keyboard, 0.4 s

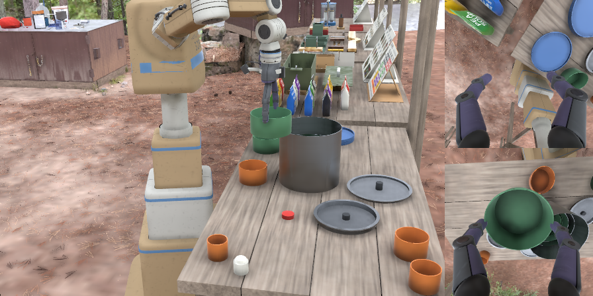R 128 448 1448, 0 100 0, 31 0 95, 114, tips 0 -65 147, 0 66 148. L 177 468 2149, 0 100 0, 39 0 -92, 99, tips 0 58 146, 0 -57 147. Base. Camera 722, -1 36 93, 100 3 0

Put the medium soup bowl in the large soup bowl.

R> d73 r6 w53 x14
